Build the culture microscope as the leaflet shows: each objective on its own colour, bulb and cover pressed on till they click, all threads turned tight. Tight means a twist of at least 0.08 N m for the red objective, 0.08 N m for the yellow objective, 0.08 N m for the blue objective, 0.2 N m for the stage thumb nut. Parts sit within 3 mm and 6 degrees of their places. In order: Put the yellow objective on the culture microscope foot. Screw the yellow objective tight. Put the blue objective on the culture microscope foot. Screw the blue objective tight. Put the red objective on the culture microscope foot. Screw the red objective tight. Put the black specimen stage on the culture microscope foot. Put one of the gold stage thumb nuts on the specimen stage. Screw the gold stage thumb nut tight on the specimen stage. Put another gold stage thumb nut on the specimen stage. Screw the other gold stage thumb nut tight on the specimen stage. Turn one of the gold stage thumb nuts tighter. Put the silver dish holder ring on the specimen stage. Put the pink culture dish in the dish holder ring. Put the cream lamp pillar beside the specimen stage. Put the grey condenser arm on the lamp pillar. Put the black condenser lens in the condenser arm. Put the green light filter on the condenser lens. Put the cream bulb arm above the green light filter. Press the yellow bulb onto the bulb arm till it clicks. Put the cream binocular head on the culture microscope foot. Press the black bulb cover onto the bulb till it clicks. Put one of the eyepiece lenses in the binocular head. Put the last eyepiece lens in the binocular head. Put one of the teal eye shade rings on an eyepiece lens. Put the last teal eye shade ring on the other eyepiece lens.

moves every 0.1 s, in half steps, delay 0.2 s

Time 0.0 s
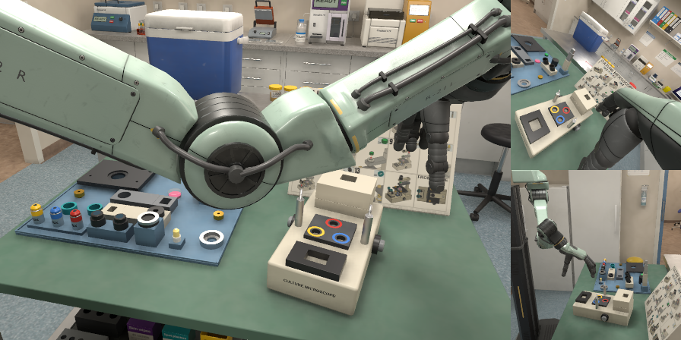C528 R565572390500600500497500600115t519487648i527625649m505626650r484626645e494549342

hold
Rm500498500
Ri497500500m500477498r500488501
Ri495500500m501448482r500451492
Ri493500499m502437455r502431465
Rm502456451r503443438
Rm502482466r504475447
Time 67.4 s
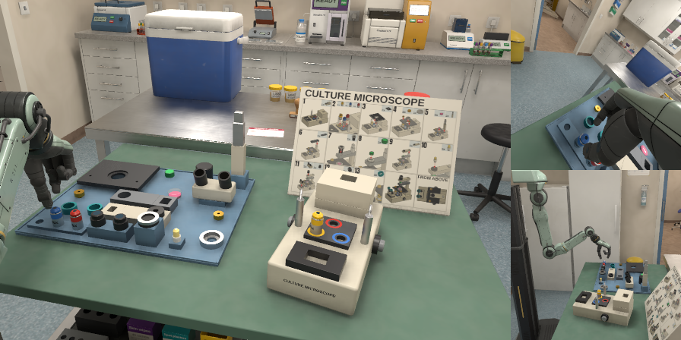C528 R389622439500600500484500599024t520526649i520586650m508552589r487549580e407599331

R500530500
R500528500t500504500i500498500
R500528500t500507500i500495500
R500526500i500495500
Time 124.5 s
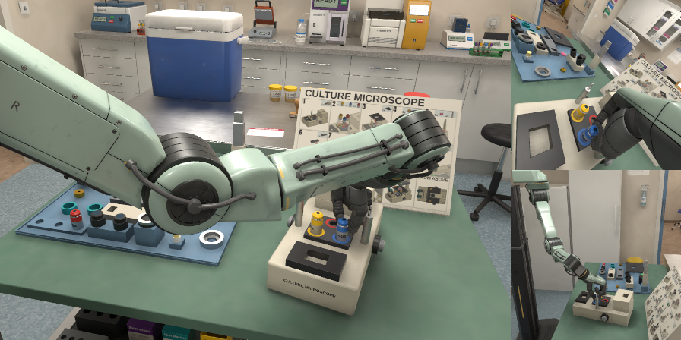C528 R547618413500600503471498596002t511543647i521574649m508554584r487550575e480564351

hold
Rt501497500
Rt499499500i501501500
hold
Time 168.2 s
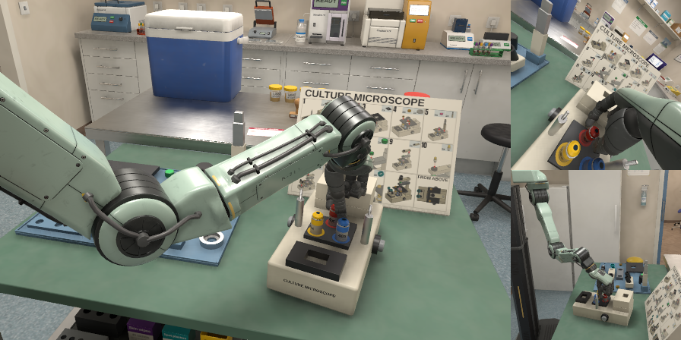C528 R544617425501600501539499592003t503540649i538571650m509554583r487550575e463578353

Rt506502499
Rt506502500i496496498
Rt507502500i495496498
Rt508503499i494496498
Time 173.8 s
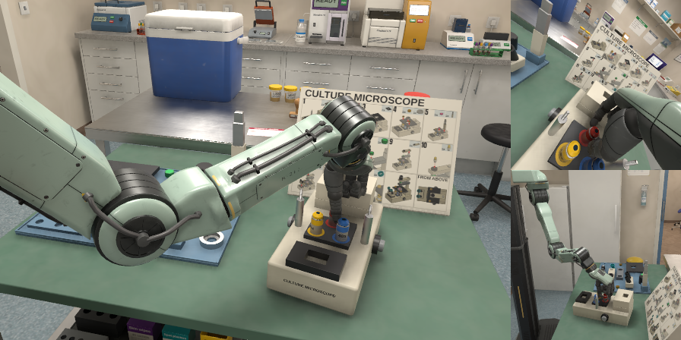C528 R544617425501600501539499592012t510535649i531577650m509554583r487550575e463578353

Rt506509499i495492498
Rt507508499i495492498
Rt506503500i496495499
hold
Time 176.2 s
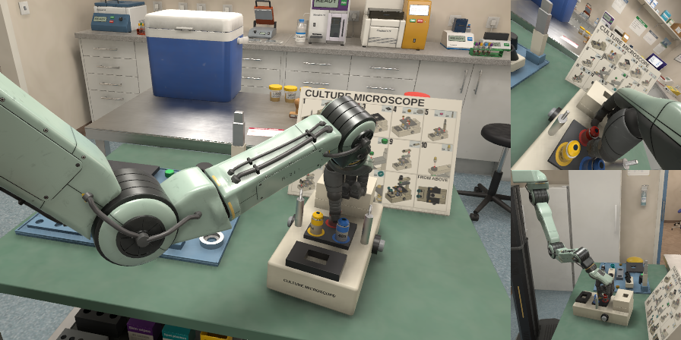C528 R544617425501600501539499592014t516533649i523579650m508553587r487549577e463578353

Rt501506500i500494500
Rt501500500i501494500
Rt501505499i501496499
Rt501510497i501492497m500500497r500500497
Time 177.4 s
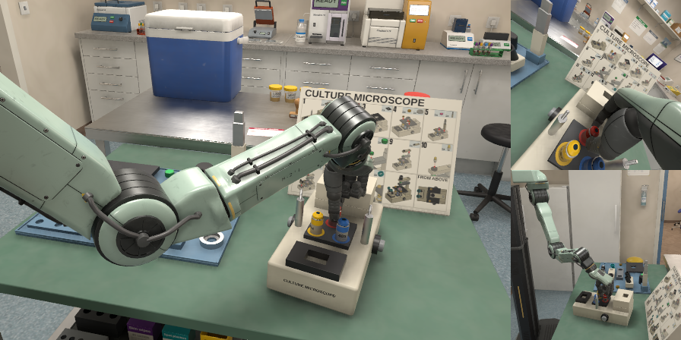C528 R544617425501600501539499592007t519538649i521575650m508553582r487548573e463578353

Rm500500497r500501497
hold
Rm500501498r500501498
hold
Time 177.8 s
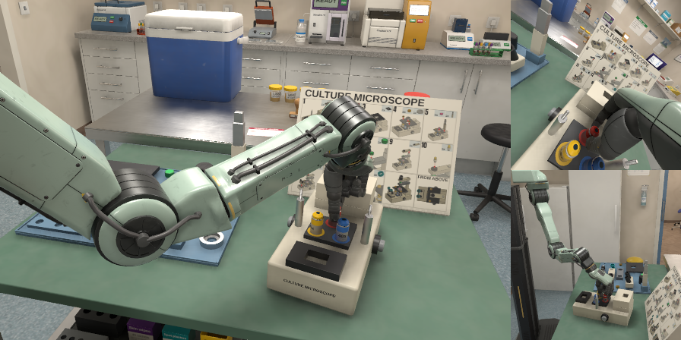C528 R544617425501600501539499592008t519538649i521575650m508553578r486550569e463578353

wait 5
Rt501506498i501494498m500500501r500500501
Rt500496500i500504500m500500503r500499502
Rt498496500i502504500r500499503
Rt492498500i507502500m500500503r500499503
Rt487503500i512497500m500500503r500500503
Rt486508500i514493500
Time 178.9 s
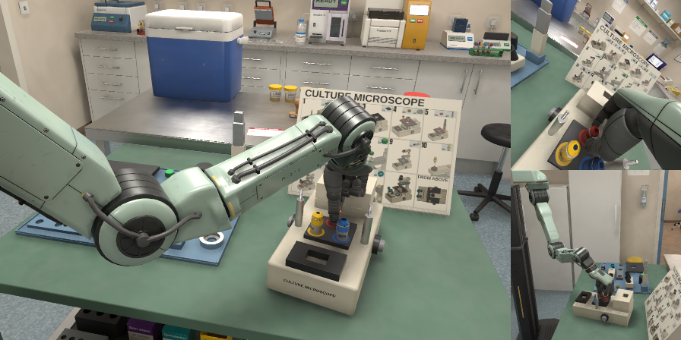C528 R544617425501600501539499592012t519535649i522578650m508554579r487550569e463578353

Rt491509500i509492500m500500502r500500502
Rt499510500i501492499
Rt507511499i495489497m500500501
Rt510512499i493488497m500500501r500500501
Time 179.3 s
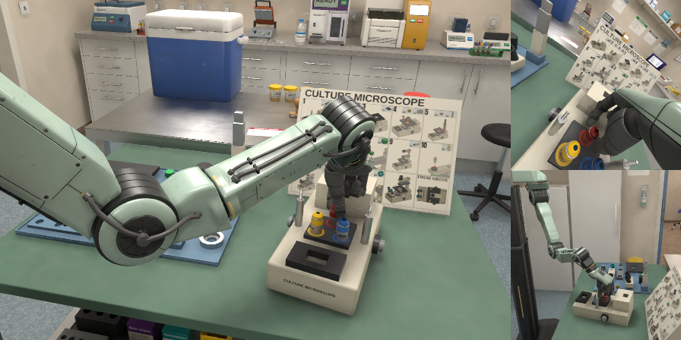C528 R544617425501600501539499592004t503540649i537572650m508554582r486550573e463578353

Rt511506500i495491498
Rt511505499i495492497m500500501
Rt512506499i495492497
Rt512507498i494492496
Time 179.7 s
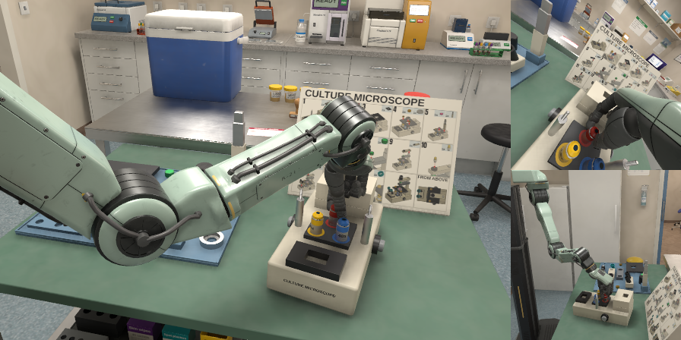C528 R544617425501600501539499592000t505545649i534569651m508554583r487550574e463578353

Rt512508497i494491496
Rt512510497i493491496r500500501
Rt512511496i494490496m500500501
Rt511512496i495489496
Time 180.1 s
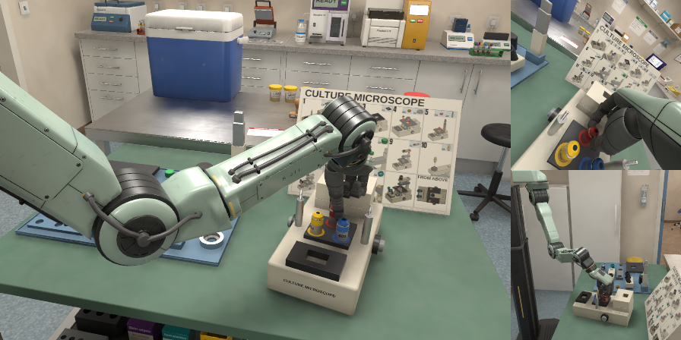C528 R544617425501600501539499592004t511540649i530572651m508554584r486550574e463578353

Rt509513496
Rt503499500i498501500
Rt502496500i500505500
Rt501495500i499505500
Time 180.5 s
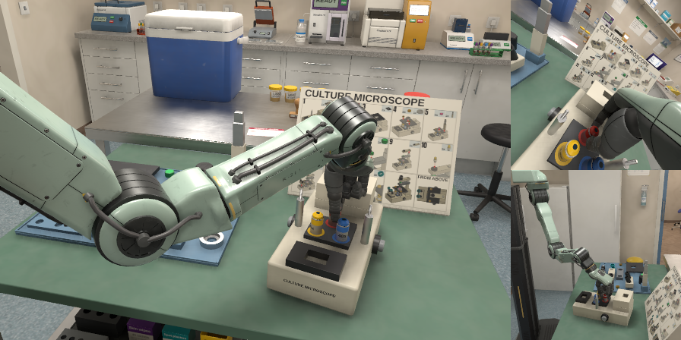C528 R545618425501600501539499592007t519538649i521574650m508554584r486550575e463578353

Rt496497500i504503500
Rt488502500i511499500
Rt484507500i515494500
Rt486509500i513492500
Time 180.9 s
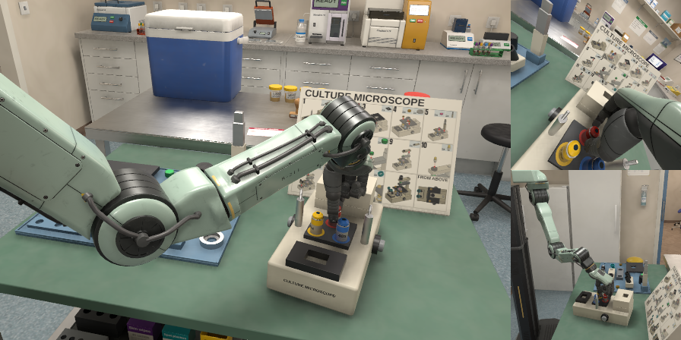C528 R544617425501600501539499592015t519533649i521579650m508554585r486550575e463578353

Rt495509499i505491499
Rt504511499i497490498
Rt510512499i493488497
Rt511507500i494491498
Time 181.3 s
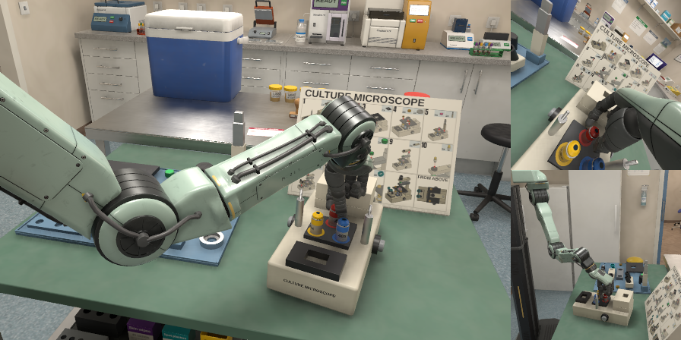C528 R544617425501600501539499592000t503543649i537570650m508554585r486550575e463578353

hold
Rt511506499i495492497
Rt511507498i495492496
Rt512508497i494491495
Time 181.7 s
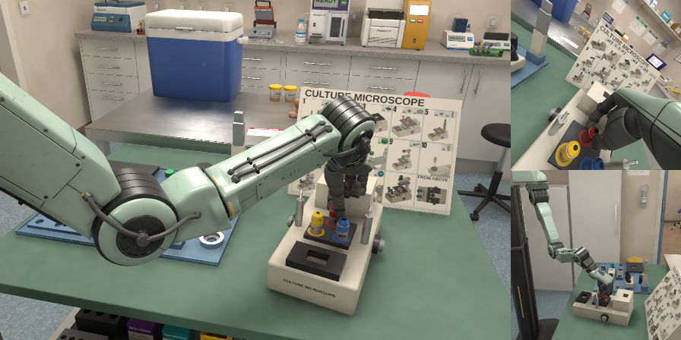C528 R544617425501600501539499592000t507544650i534569651m508554585r486550575e463578353

Rt512509497i493491496
Rt512510496i493490496
Rt512512496i495489496
hold
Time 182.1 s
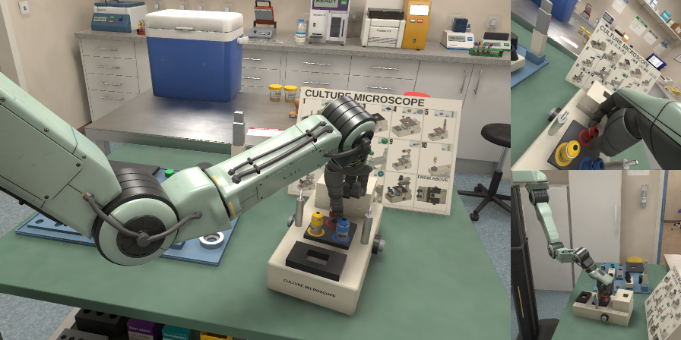C528 R544617425501600501539499592005t512540649i528573650m508554585r486550575e463578353

Rt506499500i497501500
Rt505497500i498504500
Rt505495500i499505500
Rt500497500i502503500
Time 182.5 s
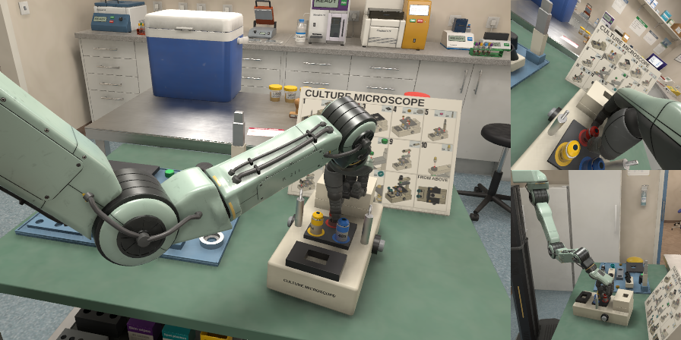C528 R544618425501600501539499592008t516537649i522575650m508554585r486550575e463578353

Rt491500500i508501500
Rt485505500i513496500
Rt484509500i514492500
Rt491509500i508492500
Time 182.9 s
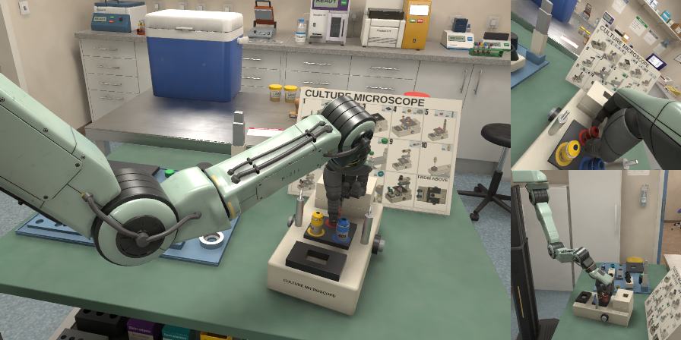C528 R544617425501600501539499592014t517533649i524579650m508554585r486550575e463578353

Rt501510499i501491498
Rt509512499i495489497
Rt511511499i494488497
Rt511506500i495492498
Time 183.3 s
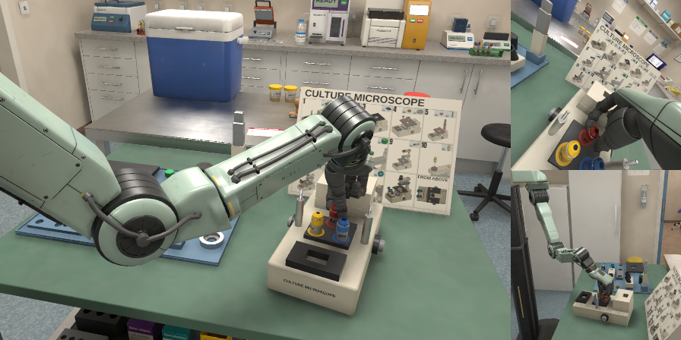C528 R544617425501600501539499592000t504545649i536569650m508554585r486550575e463578353

Rt511506499i495492497
Rt512506499i494492497
Rt513506498i493493496
Rt514507498i493493496
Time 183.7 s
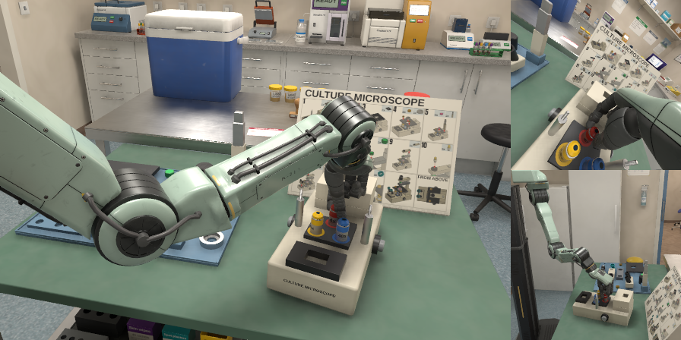C528 R544617425501600501539499592000t505545649i534569650m508554585r486550575e463578353

Rt515508497i493492496
Rt516509497i494491496
Rt515510497
Ri499489497
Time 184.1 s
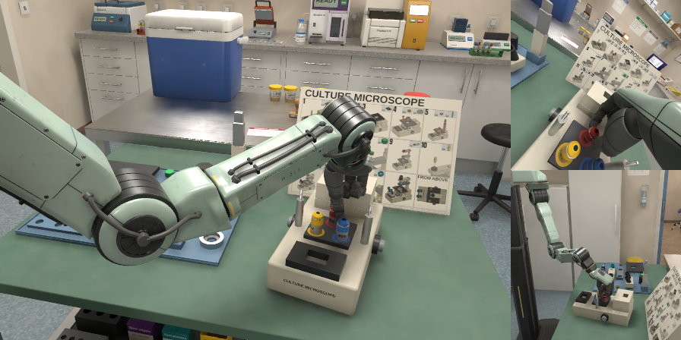C528 R544617425501600501539499592003t509542648i526573650m508554585r486550575e463578353

Rt508495501i498503501
Rt508491501i499506500
Rt505492501
Rt495497500i505502500
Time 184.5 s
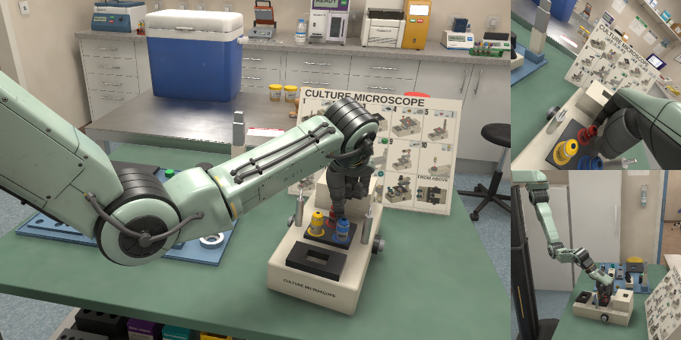C528 R545618424501600501539499592005t514540648i521574650m508554585r486550575e463578353

Rt487503500i511498500
Rt484508500i515493500
Rt488509500i511492500
Rt497509500i504492500
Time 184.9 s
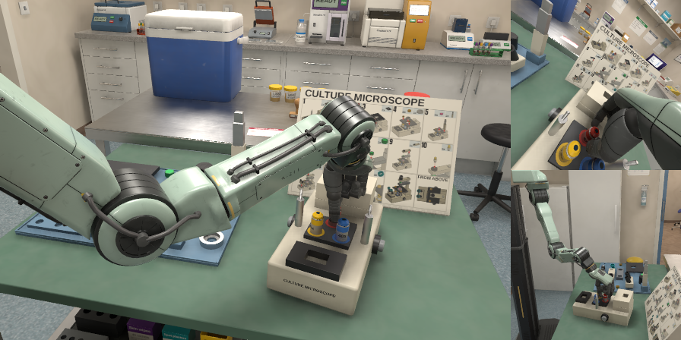C528 R544617425501600501539499592013t513534649i527578650m508554585r486550575e463578353

Rt506511499i497490498
Rt511512499i494488497
Rt511506500i495491498
Ri495492497
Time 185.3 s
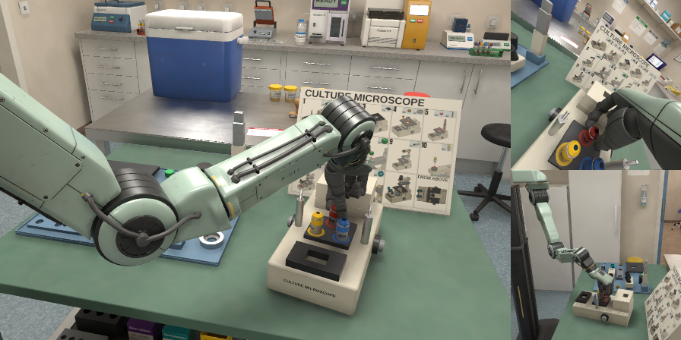C528 R544617425501600501539499592000t504545649i536569650m508554585r486550575e463578353

Rt511506499i494492496
Rt512506498i493492496
Rt512506497i493492496
Rt514507497i493492496
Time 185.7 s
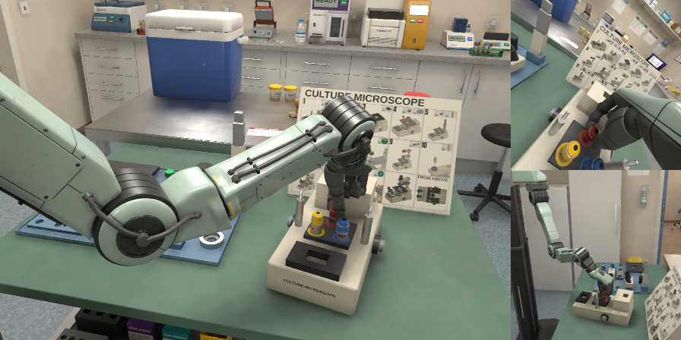C528 R544617425501600501539499592000t507545649i533569650m508554585r486550575e463578353

Rt515509497i494491496
Rt515510497i495490496
Ri498489497
Rt509509498
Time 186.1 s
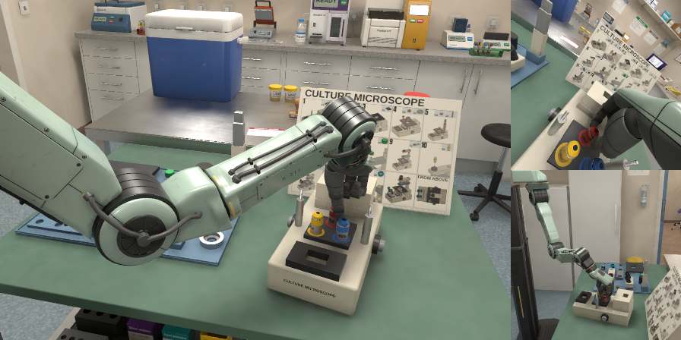C528 R545618425501600501539499592004t510541648i525573650m508554585r486550575e463578353

Rt508502500i501496499
Rt507494501i499504500
Rt507492501i499506500
hold
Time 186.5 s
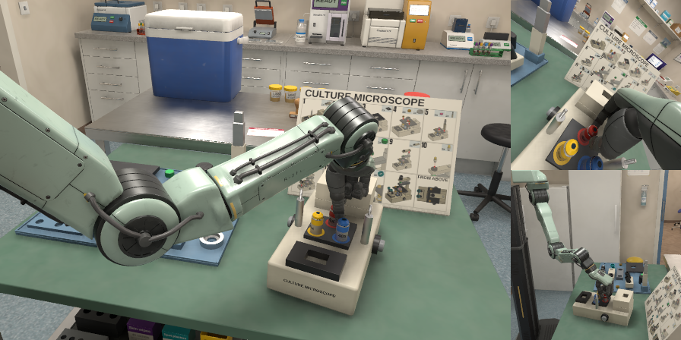C528 R545618425501600501539499592004t514541648i521574650m508554585r486550575e463578353

Rt500497500
Ri501501500
hold
Ri499500500m500500501
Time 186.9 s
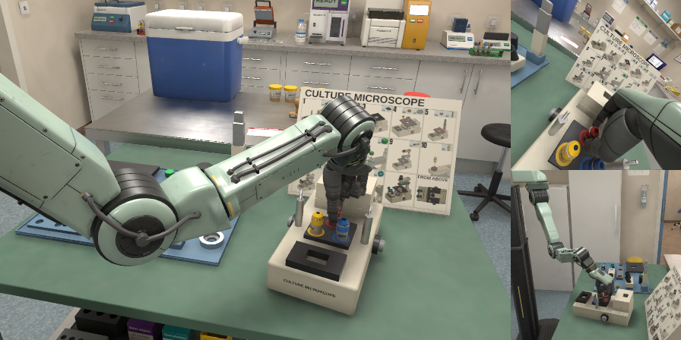C528 R544617425501600501539499592015t520533649i520579650m508554585r486550575e463578353

Ri499500500m500500502r500499504
Rm500500502r500499505
Rm500500502
R500488500
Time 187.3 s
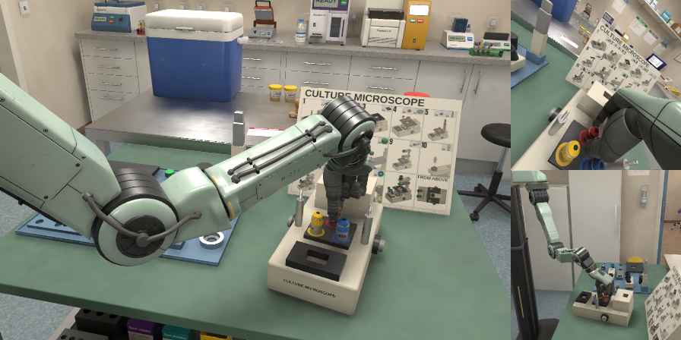C528 R544617425501600501539499592015t519533649i520580650m508554586r487549577e463578353

R500472500m500499502
R500458500
R499452498
R500458500m500499501
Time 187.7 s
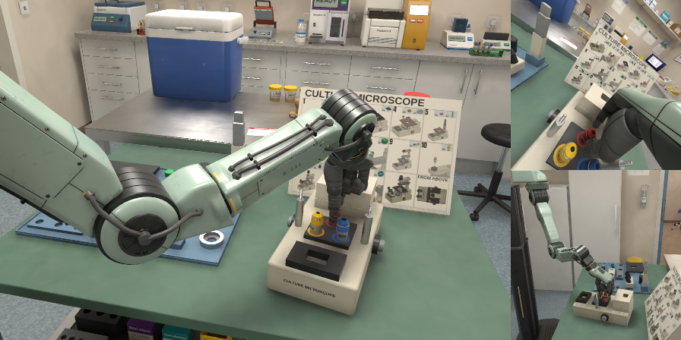C528 R544613425501600501539499592015t519533649i520580650m508553588r487549580e463578354

R500470500
R498484501
hold
hold
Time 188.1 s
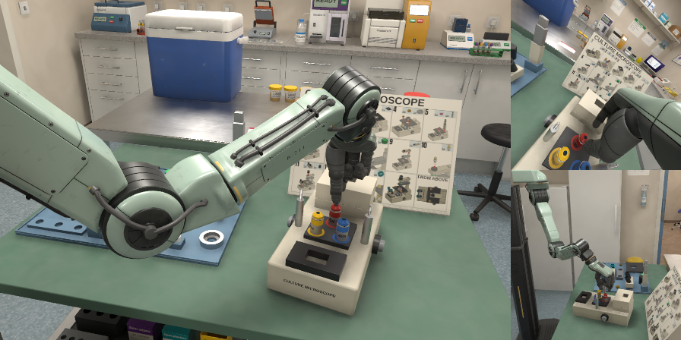C528 R544605425501600501539499592014t519533649i520580650m508552589r487549580e465576355

hold
Rt500499500i500502500m500500501
Rt500491502i500510502m499498510
Rt500475503i502521503m498513537
R500500500t500467501i505528502m498546554
Rt501469497i506529498m500563545
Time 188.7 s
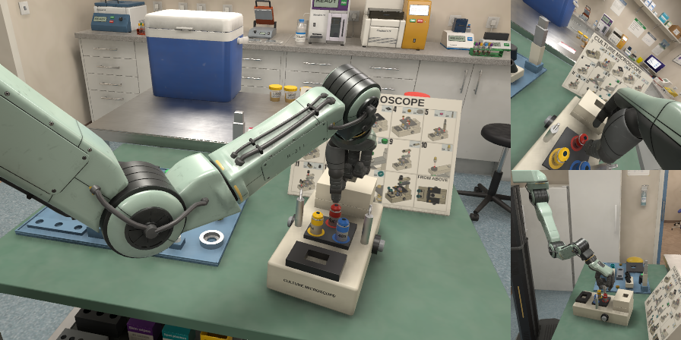C528 R544605425501600501539499592018t519530649i520583651m508551593r487549580e465576355

Rt500478496i507523496m502552520
Ri506513497
Ri504506498m501515499
hold
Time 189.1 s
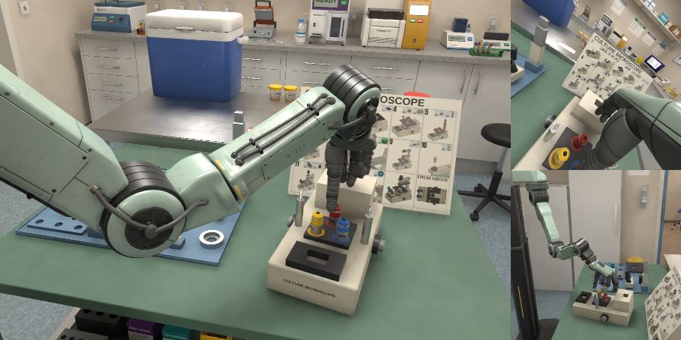C528 R544605425501600501539499592103t520493649i527619651m507611650r487549580e465576355

hold
R491482505t500505501i500497501m500498500
R480466513t500509501i500493501m500494500
R452470530500498500500t500511501i500490501m500491500
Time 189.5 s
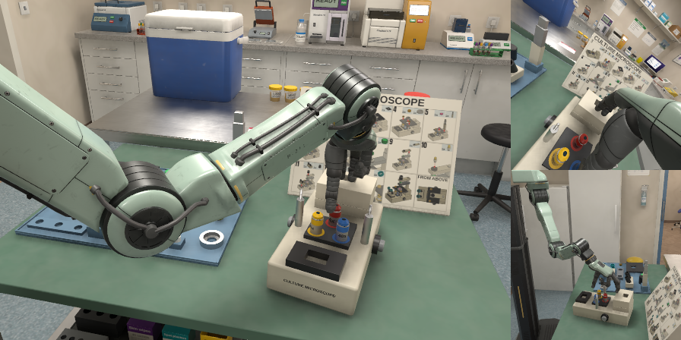C528 R544605425501600501539499592115t519487647i531625649m508625650r487549580e465576355

R425486546500496500500t500511500i500490500m500490500
R409502555500496500500t500510500i500490499m500489500
R406514557500496500500t500510500i500490500m500489501
R406522557501496502500t500506500i500496500m500490500
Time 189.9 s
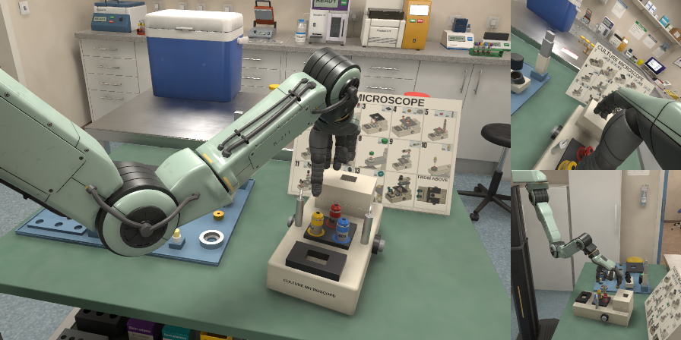C528 R534600431501600501538499593096t520500649i531614650m508616650r487549580e461578357

R406522558501494502500t500505500i500495500m500495500
R408522557t500501500i500499500m500500499
R408522557500496500500t500505500i500497500m500499500r500500499
R406524557500496500500t500501500m500498500r500499500
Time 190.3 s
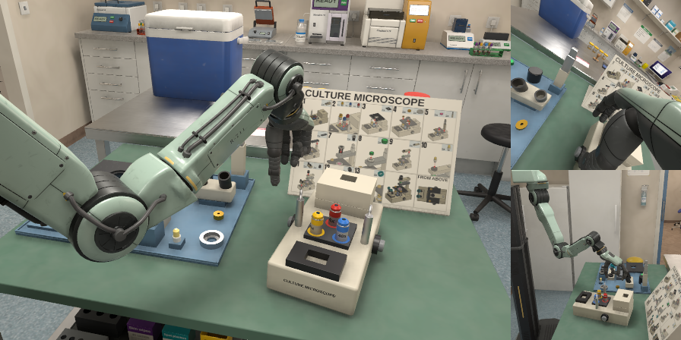C528 R514604444501600501535499594076t520509649i531605650m508603650r487549580e449583360

R406522557503496501500t500503500i500498500r500500499
R407522556503494501500t500499500r500500501
R407520556
R406522557501496502500
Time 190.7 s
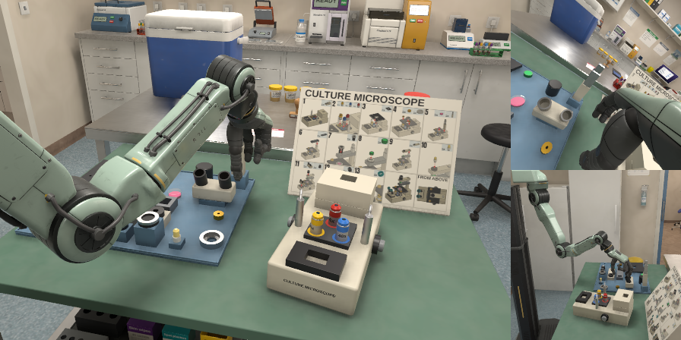C528 R493609456501600502532498595071t520512649i531602650m508602650r487548579e439586363

R406524557501496502500
R406522558502496499500
R406522558502494499500
R406520557
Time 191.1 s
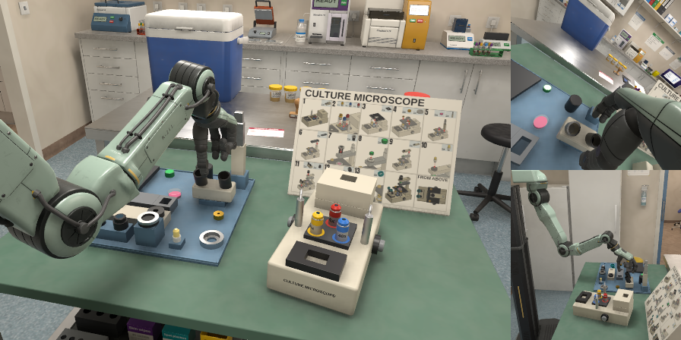C528 R472614469501600502529498596072t520511649i531602650m508602650r486548580e431587366

R407520556503496501500
R407522556503496501500
R407522556503496501500
R406522558502494499500
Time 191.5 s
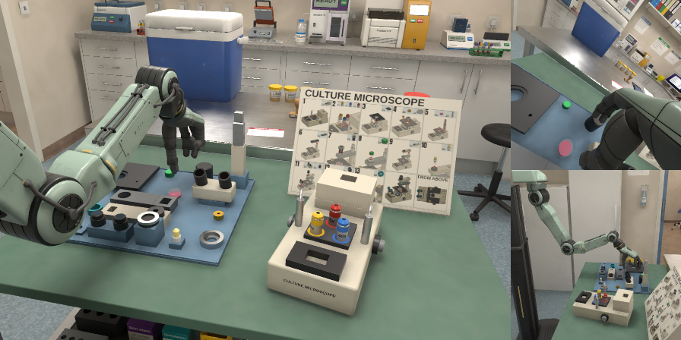C528 R452618481501600502526497597072t520511649i531602650m508602650r486548580e423586371

R406522558
R406520558503496501500
R407520556503496501500
R414520552503496501500
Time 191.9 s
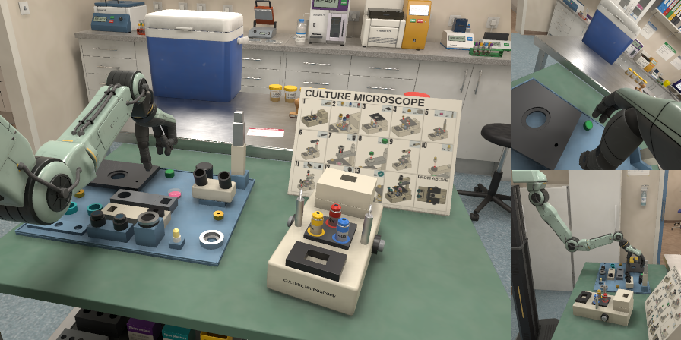C528 R431623494502600503523497597072t520511649i531602650m508602650r486548580e416583378

R421518548503496501500
R440514536
R461508525501498502500
R483504511
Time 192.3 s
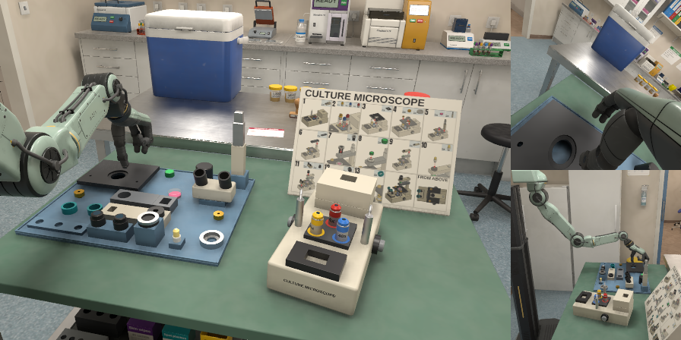C528 R412628506501600504519496598072t520511649i531602650m508602650r486548580e409577387

hold
hold
hold
hold
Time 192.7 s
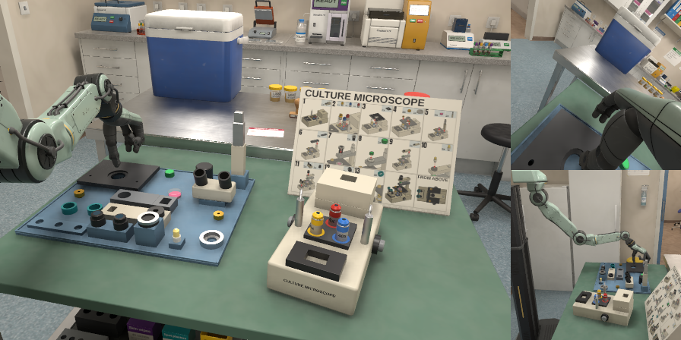C528 R406629509501600504519496598072t520511649i531602650m508602650r486548580e407574390

hold
hold
R500512500
R500524500
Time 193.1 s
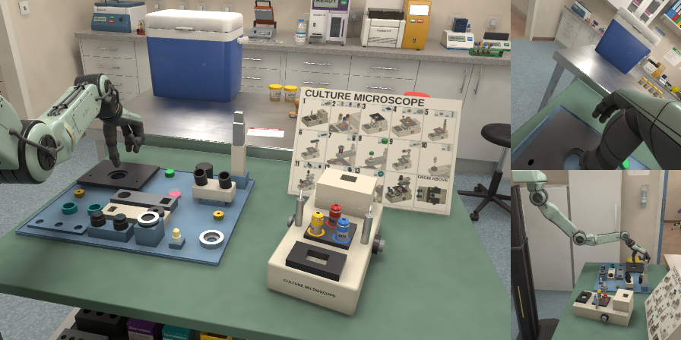C528 R407629509500600504519496598072t520511649i531602650m508602650r486548580e407574390

R500528500502500499500
R500526500
R502528499
R502524499t500501500i500499500m500498500
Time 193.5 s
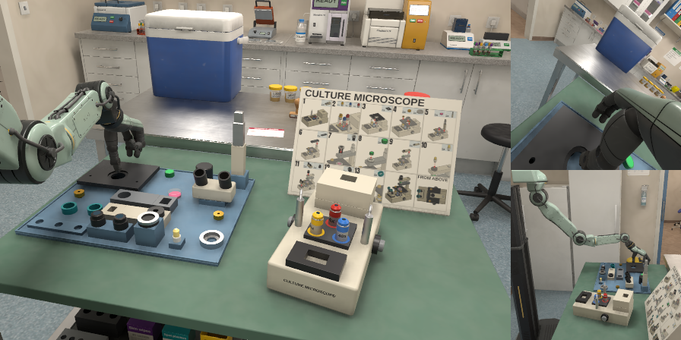C528 R407634509501600505519495598072t520511649i531602650m508602650r486548580e407574390

R500520500t500505500i500495500m500495500
R500516500
R500510500t500504500i500495500m500495500
Rt500504500i500495500m500495500
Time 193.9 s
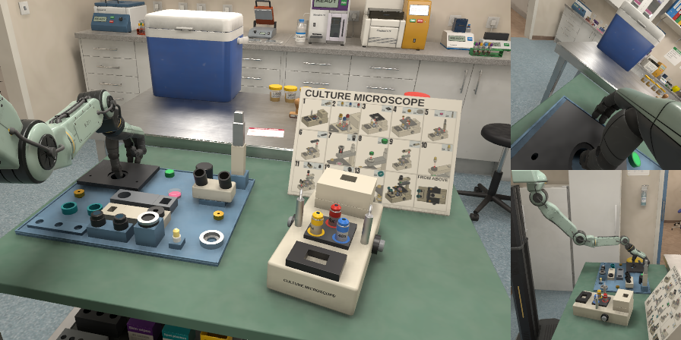C528 R407639509501600505519495598066t520514649i531598650m508599650r486548580e407574390

Ri500495500m500495500
Rt500504500i500495500m500495500
Rt500504500i500501500m500501500
Rt500510499i500496499m500496499r500500499
Rt502531494i499485497m500486496r500500497
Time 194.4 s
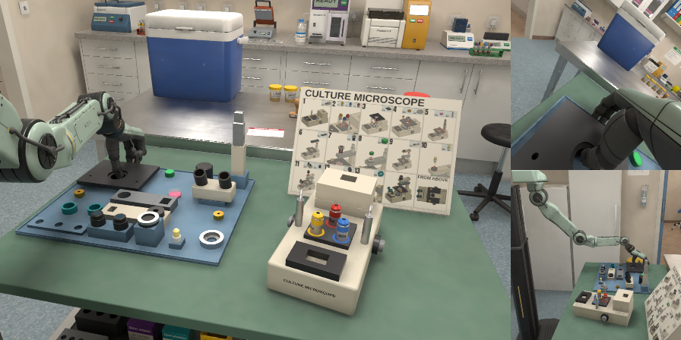C528 R407640509501600505519495598058t520516649i531593650m508593650r486548580e407574391

Rt504549485i498475494m500476492r500500496
Rt505553481i497473493m499474491r500500496
Rt505555480i497471493m499473491r500500496
R500498500m499472491r500500497
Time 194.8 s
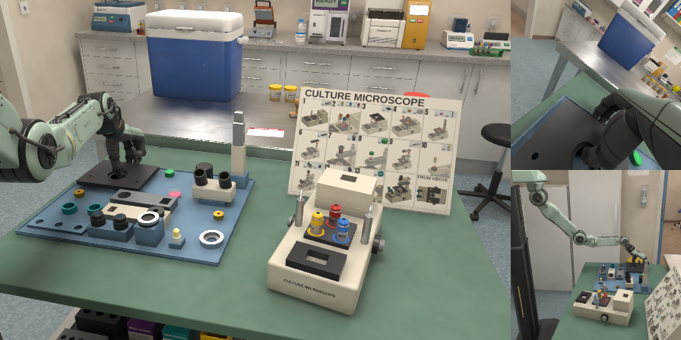C528 R407640509501600504519496598053t520519649i531591649m508592649r487548577e407574391

R500482500r500500497
R506460499r500501497
R524436490
R546422476500502500500t506555479r500501497
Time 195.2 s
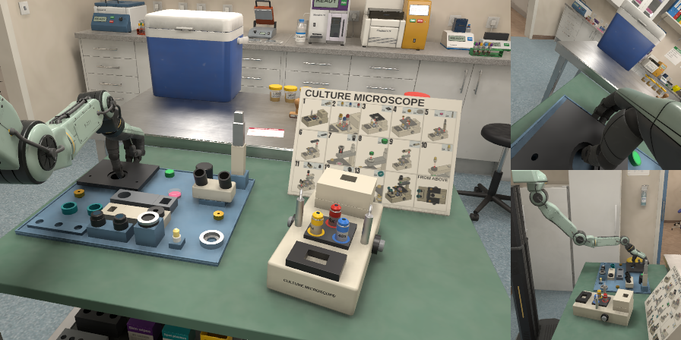C528 R407638509501600504519496598053t519519649i531591650m509591650r487549572e407574390

R569422464
R584434458498504501500r500501498
R593448453
R595456452497504499500r500502499
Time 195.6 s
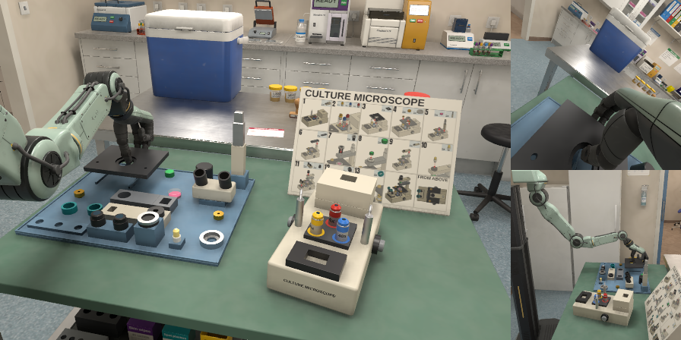C528 R418624503501600506520494598053t520519649i531591650m509591650r486550569e411579385

R595458452497504499500
R595460452498504501500
R596460451498504501500
R596462451497504499500
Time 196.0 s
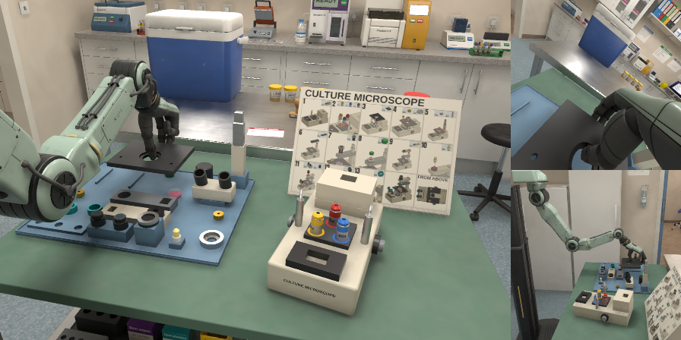C528 R439615493501600506523494597053t520519649i531591650m509591650r486552568e418583378

R596464450497504499500
R594466451497504499500
R596466450497504499500
R596466451498504501500
